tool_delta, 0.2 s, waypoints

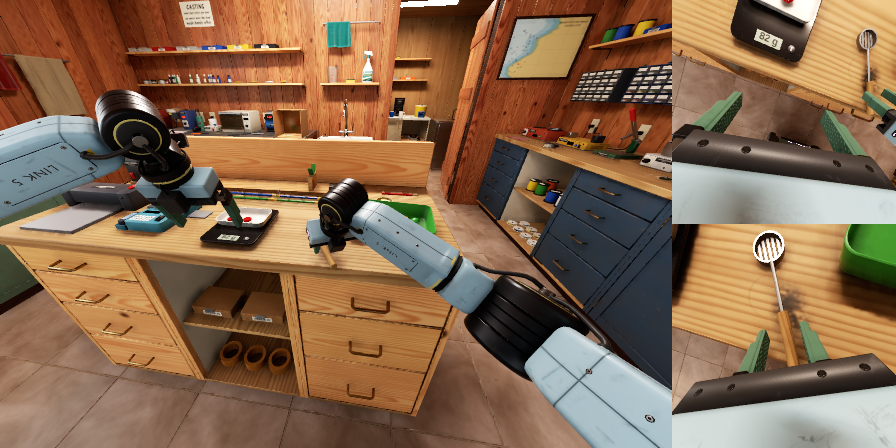R -25 344 475, -18 84 52, 95 1 32, 44. L -263 227 405, 1 91 40, 100 -1 -1, 110. Camera 380, 0 50 86, 100 0 0

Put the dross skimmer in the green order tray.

R500500501501500499500 L500500500500500500500
